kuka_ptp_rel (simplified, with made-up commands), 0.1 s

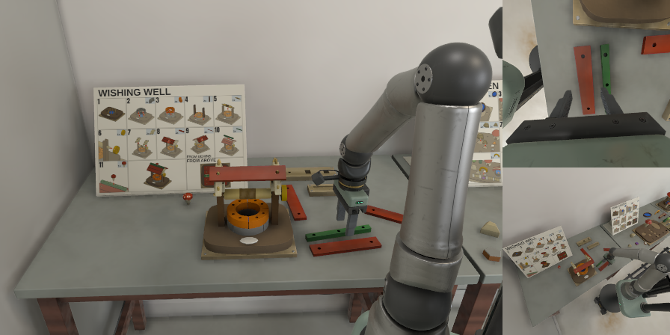R joints 83 4 28 135 -2 41 -89, 232 -273 980, 2 -2 -100, 59 -80 2, 55. Torso joints 518. Camera 71 585 1611, 40 -78 -48, -89 -45 -1

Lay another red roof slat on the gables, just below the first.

PTP_REL {A1 0.06, A2 0.77, A3 -0.33, A4 0.39, A5 -0.60, A6 -0.84, A7 0.04}
